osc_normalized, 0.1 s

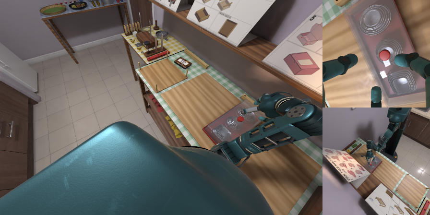R 574 -53 205, 32 13 -94, -86 -38 -35, 66, tips 0 -41 152, 36 21 152, -36 21 152. Base. Head 49 59. Camera 75 51 651, 34 39 -85, 75 -66 0

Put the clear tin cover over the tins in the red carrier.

[0.000, 0.000, 0.000, 0.000, 0.000, 0.000, 0.10, 0.000, 0.000, 0.000, 0.000, 0.000, 0.000, 0.000, 0.000, 0.000, 0.000, 0.000, 0.000, 0.000, 0.000]
